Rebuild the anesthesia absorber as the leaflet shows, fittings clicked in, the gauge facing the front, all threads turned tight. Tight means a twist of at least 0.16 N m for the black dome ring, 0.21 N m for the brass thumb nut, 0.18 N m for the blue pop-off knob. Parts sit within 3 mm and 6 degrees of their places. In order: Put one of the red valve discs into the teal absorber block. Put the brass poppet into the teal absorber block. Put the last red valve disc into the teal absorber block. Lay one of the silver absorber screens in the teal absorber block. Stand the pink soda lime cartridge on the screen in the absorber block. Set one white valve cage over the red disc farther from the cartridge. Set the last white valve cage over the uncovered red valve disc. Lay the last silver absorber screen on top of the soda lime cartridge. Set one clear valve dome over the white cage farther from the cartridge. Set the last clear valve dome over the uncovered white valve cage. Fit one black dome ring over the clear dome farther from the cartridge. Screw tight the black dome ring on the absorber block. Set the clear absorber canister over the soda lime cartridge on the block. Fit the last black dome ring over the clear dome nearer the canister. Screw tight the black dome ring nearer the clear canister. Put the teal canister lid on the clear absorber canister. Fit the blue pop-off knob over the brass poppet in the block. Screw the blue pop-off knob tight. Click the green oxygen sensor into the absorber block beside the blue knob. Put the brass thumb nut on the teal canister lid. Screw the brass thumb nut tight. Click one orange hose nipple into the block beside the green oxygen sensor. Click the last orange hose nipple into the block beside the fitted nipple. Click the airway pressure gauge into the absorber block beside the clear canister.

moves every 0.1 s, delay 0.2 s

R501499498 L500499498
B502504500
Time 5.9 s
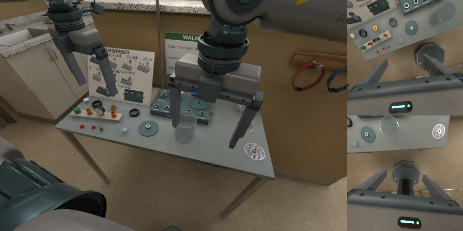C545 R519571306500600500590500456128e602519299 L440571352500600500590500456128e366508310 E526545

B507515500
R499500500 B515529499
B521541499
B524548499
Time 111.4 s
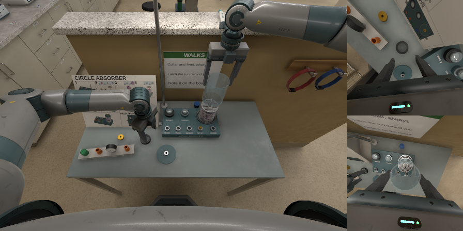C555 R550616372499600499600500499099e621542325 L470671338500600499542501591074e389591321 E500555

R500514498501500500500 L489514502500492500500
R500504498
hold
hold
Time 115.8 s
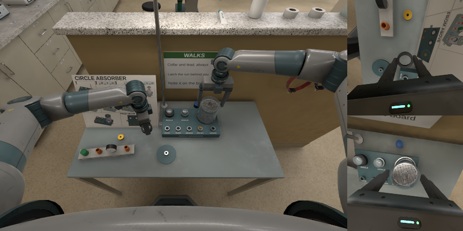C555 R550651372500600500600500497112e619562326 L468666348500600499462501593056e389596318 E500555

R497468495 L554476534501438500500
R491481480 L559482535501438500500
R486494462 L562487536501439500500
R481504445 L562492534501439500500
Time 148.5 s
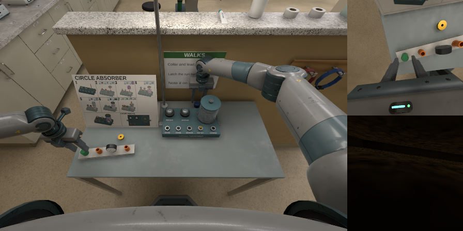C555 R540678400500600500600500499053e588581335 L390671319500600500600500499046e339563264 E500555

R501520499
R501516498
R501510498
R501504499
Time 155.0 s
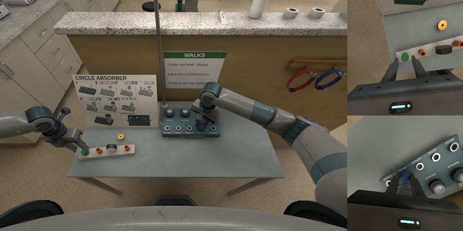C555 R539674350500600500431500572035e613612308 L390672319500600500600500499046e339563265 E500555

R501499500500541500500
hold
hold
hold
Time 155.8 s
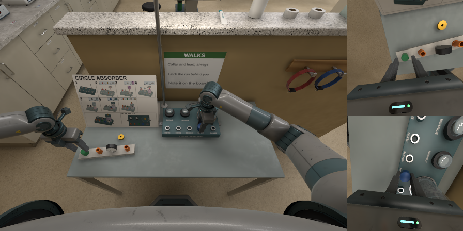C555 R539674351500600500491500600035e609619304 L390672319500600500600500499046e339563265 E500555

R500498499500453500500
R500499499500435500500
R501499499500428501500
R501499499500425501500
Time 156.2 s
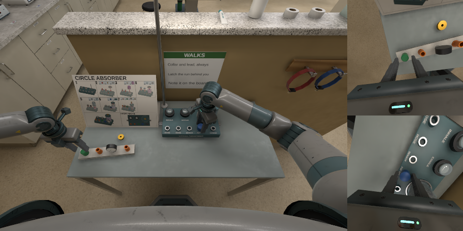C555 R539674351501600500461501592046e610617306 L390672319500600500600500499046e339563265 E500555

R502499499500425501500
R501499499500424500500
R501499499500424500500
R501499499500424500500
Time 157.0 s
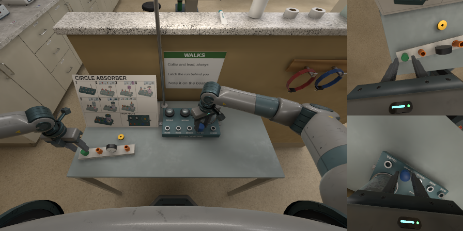C555 R539674351501600500413501452046e615602314 L390672319500600500600500499046e339563265 E500555

R501499499500425500500
R501499499500425500500e500477512
R501499499500424500500
R501499499500424500500
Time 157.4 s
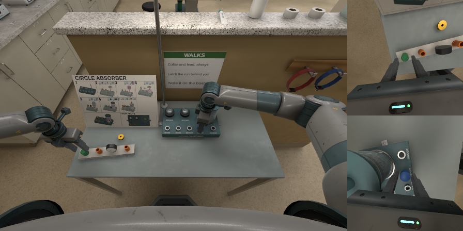C555 R539674351500600500478501402046e616595317 L390672319500600500600500499046e339563265 E500555

R501499499500424500500
R501499499500424500500
R501499499500424500500
R501499499500424500500
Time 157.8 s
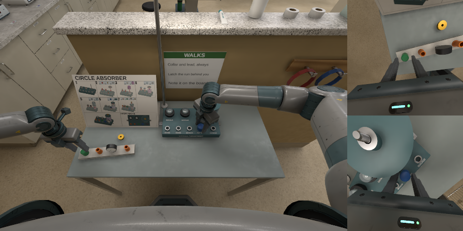C555 R539674351500600501558500419046e617588321 L390672319500600500600500499046e339563265 E500555

R500499499500424500500
R501499499500424500500
R501499499500428500484
R501499499500448500500
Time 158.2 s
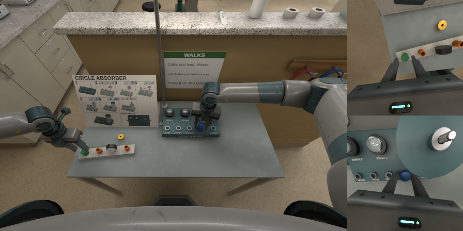C555 R539674351500600500600500490046e616582323 L390672319500600500600500499046e339563265 E500555

R501499499500475500500
R501499499500513500500
R501499499500544500500e499508498
R501500499500564500494
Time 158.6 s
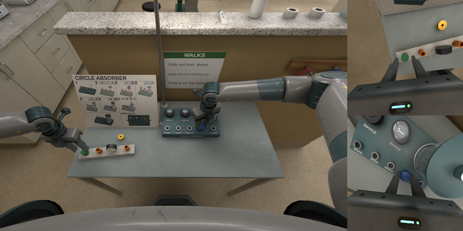C555 R539674351500600500591500541035e616578325 L390672319500600500600500499046e339563265 E500555

R501500499500572500500
R501499499500575500500
R501499499500576500500
R501499499500576500500
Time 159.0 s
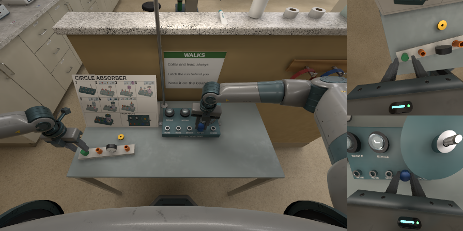C555 R539674351500600500597500476035e616582323 L390671319500600500600500499046e339563265 E500555

R501499499499576500500
R501499499499576500500
R501499499500576500500
R501499499500576500500e499517492
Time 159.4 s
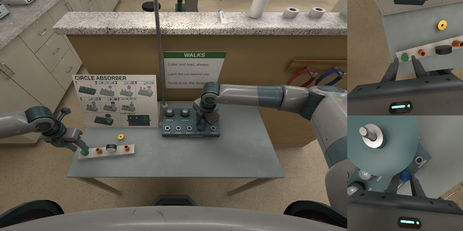C555 R539674350500600500546500411035e617588320 L390671319500600500600500499046e339563265 E500555

R501499499500576500500
R501499499500576500500
R501499499500576500500
R501499499500576501500
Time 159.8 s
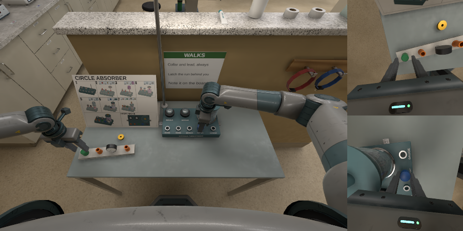C555 R539674350500600500464500407035e616594318 L390672319500600500600500499046e339563265 E500555

R501499499500576501500
R501499499500576500500
R501499499500576500500
R501499499500576500500
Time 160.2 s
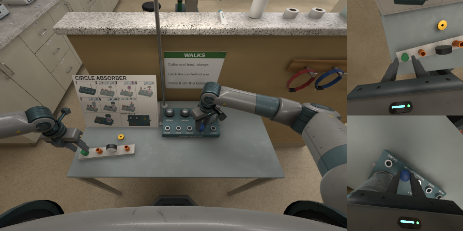C555 R539674350501600500406500465035e616601314 L390672319500600500600500499046e339563265 E500555

R501499499500577500500
R501499499500577500500e492522488
R501499499500576500500
R501499499500576500500
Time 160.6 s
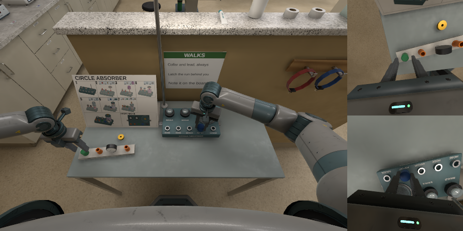C555 R539674350500600500412501547035e614609310 L390672319500600500600500499046e339563265 E500555

R501499499500572500500
R501499499500553500500
hold
hold
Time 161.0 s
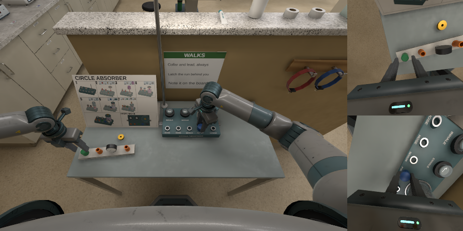C555 R539674350500600499474501597035e610616306 L390672319500600500600500499046e339563265 E500555

hold
hold
hold
R501499499500500500511
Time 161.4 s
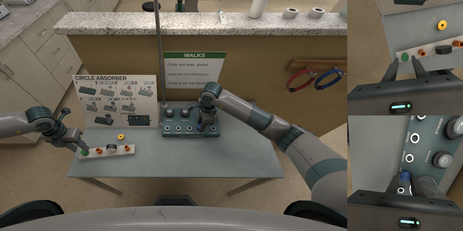C555 R539674351500600499491501600035e609619304 L390672319500600500600500499046e339563265 E500555

R501499499500495500500
R501499499500476500500
R501499499500453500500
R501499499500436500500
R501499499500428500500
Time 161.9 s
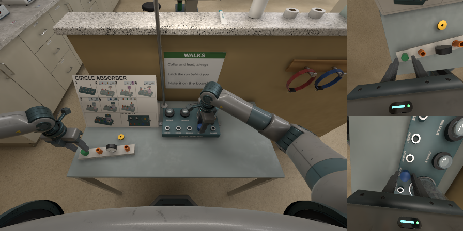C555 R539674351500600500484500599046e609618305 L390672319500600500600500499046e339563265 E500555

R500499499500425501500
R501499499500424501500
R501499499500424501500
R501499499500424500500
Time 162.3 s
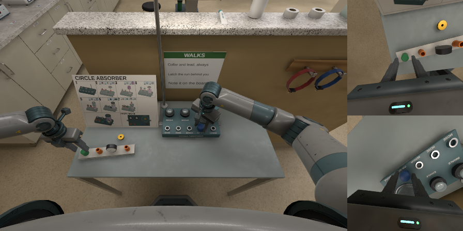C555 R539674351501600500421501562046e613611309 L390672319500600500600500499046e339563265 E500555

R501499499500424500500
R501499499500424500500
R501499499500424500500
R501499499500424501500
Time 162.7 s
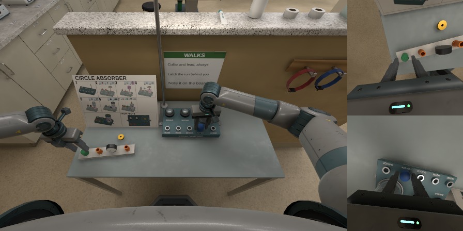C555 R539674351501600500402501482046e615604313 L390672319500600500600500499046e339563265 E500555

R501499499500424501500e502476512
R501499499500424500500
R501499499500424500500
R501499499500424500500
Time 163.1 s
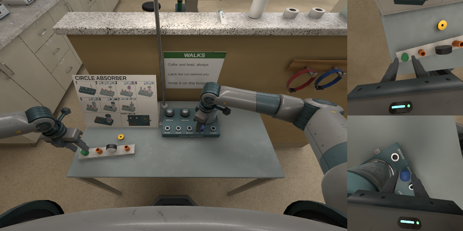C555 R539674351500600500449500414046e616597317 L390672319500600500600500499046e339563265 E500555

R501499499500424500500
R501499499500424500500
R501499499500424500500
R500499500500424500500
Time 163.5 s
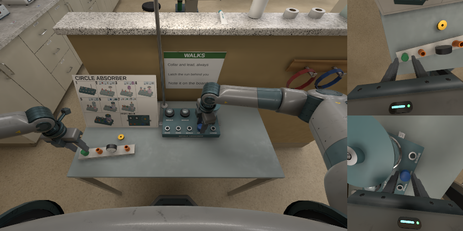C555 R539674351500600501530501405046e617590320 L390672319500600500600500499046e339563265 E500555

R501499499500424500500
R501499499500424500500
R501499499500424500500
R501499499500428500484
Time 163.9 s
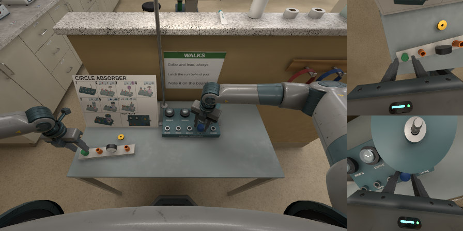C555 R539674351500600500591500460046e616584323 L390672319500600500600500499046e339563265 E500555

R501499499500448500500
R501499499500475500500e496492505
R501499499500513500500
R500499499500543500500
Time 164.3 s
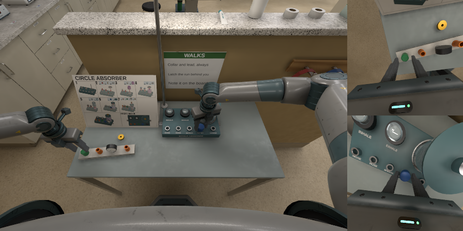C555 R539674351500600500593500536046e616579325 L390672319500600500600500499046e339563265 E500555

R501500499500563500500
R501500499500572500500
R501500499500575500500
R501500499500576500494
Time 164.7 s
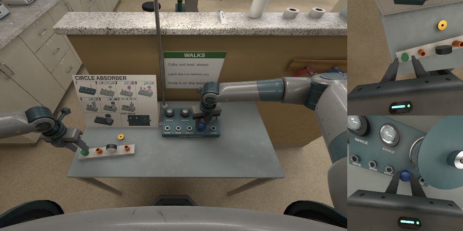C555 R539674351500600500600500507035e616580324 L390672319500600500600500499046e339563265 E500555

R501500499500576500500
R500500499500576500500e500517493
R500500499500577500500
R500500499500577500500
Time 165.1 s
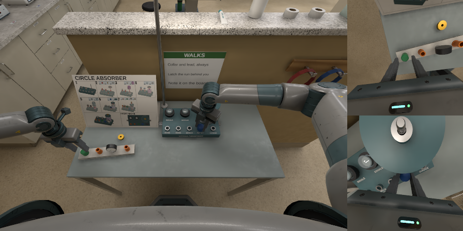C555 R539674351500600500572500431035e616586321 L390672319500600500600500499046e339563265 E500555

R500500499500576501500
R500500499500576501500
R500500499500576501500
R500500499500576501500
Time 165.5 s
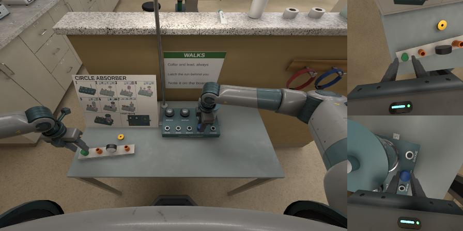C555 R539674351501600500495500400035e616592319 L390672319500600500600500499046e339563265 E500555

R500500500500576501500
R500500500500576500500
R500500500500576500500
R500500500500576500500e495520490
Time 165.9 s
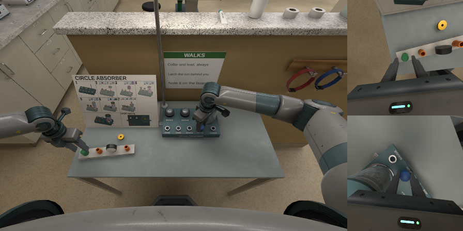C555 R539674350501600500422500437035e616599315 L390672319500600500600500499046e339563265 E500555

R501500500500576500500
R501500500500576500500
R501500500500577500500
R501500500500577500500
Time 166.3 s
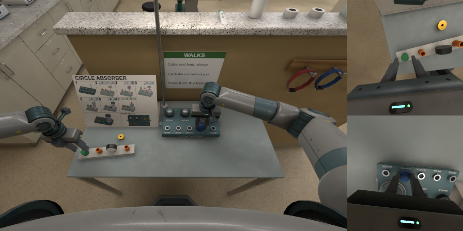C555 R539674350500600500401501517035e614606312 L390672319500600500600500499046e339563265 E500555

R501499500500576500500
R501499500500572500500
R501499500500553500500
hold
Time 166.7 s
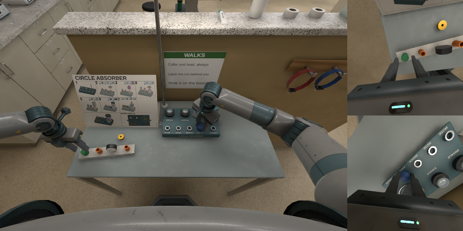C555 R539674350500600499448500585035e612614307 L390672319500600500600500499046e339563265 E500555

hold
hold
hold
hold
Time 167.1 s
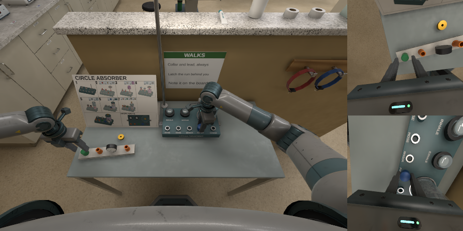C555 R539674351500600500491500600035e609619304 L390672319500600500600500499046e339563265 E500555

R501499499500499500510 L501508499
R501499499500495500500 L501516499500500500493
R501499499500475500500 L501523498
R501500499500452500500 L500523499
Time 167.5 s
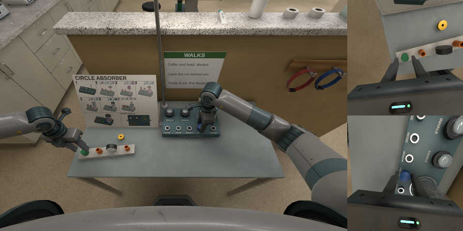C555 R539674351500600500491500600045e609619304 L390673319500600500600500499046e339563265 E500555

R501499499500434500500 L500517499
R501499499500426500500 L501510499
R501499499500423500500 L501505499
R501499499500423501500 L501501499500500501481
